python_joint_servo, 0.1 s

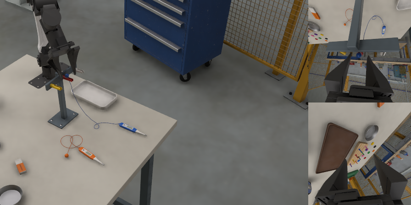R joints -10 -37 137 39 83 36, 306 -298 126, 66 0 -75, 53 72 46, 75. L joints 33 -14 99 52 101 7, 348 141 233, 66 -21 -72, 35 93 5, 44. Camera 1182 -608 1062, -41 64 -65, 82 57 5
right.servo_j([-0.181, -0.650, 2.398, 0.685, 1.454, 0.635])
right.gripper.move(0.075)
left.servo_j([0.585, -0.243, 1.732, 0.909, 1.760, 0.130])
left.gripper.move(0.044)

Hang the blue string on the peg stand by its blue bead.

left.servo_j([0.594, -0.250, 1.675, 0.971, 1.766, 0.138])
left.gripper.move(0.056)
